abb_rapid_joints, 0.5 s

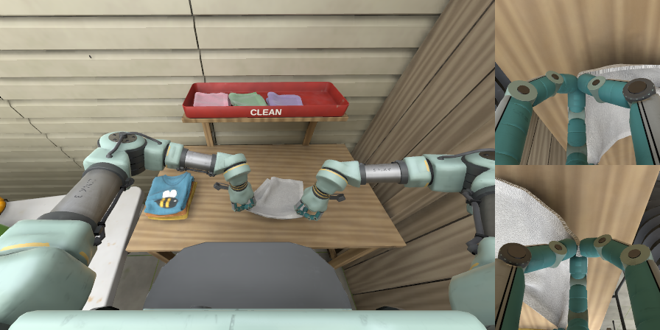R joints 84 50 -115 118 -127 71 80, 397 -224 92, 0 10 -99, -89 46 5, 3, tips 0 -9 143, 8 5 143, -8 6 143. L joints 80 18 -107 103 -127 80 82, 426 13 92, -1 -10 -100, 97 26 -3, 0, tips 0 8 143, 6 -4 143, -6 -5 142. Torso joints 427. Base. Head 0 48. Camera 105 -2 700, 67 0 -75, 0 -100 0
T_ROB_R: MoveAbsJ [83.8,49.8,-115.2,118.2,-126.8,71.2,80.3], vmax, fine, tool0;
T_ROB_R: g_MoveTo 2.8;
T_ROB_R: Set_thumb [0.0,-8.9,142.5];
T_ROB_R: Set_index [7.9,5.0,143.2];
T_ROB_R: Set_middle [-8.1,5.8,142.7];
T_ROB_L: MoveAbsJ [79.6,17.6,-107.1,103.1,-127.4,79.7,81.6], vmax, fine, tool0;
T_ROB_L: g_MoveTo 0.0;
T_ROB_L: Set_thumb [0.0,8.4,142.7];
T_ROB_L: Set_index [5.9,-4.1,143.3];
T_ROB_L: Set_middle [-6.1,-4.5,142.4];
Set_torso [426.9];
Set_base [0.0,0.0,0.0];
Set_head [0.0,48.0];

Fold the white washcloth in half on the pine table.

T_ROB_R: MoveAbsJ [91.3,52.4,-110.8,117.8,-114.4,73.5,74.3], vmax, fine, tool0;
T_ROB_R: g_MoveTo 28.8;
T_ROB_R: Set_thumb [0.0,14.9,125.9];
T_ROB_R: Set_index [-22.6,-13.1,113.4];
T_ROB_R: Set_middle [22.7,-12.6,113.7];
T_ROB_L: MoveAbsJ [84.2,23.8,-100.3,108.1,-121.3,81.4,83.1], vmax, fine, tool0;
T_ROB_L: g_MoveTo 31.1;
T_ROB_L: Set_thumb [0.0,-15.4,125.8];
T_ROB_L: Set_index [-24.6,14.2,112.3];
T_ROB_L: Set_middle [23.5,13.7,113.5];
Set_torso [427.9];
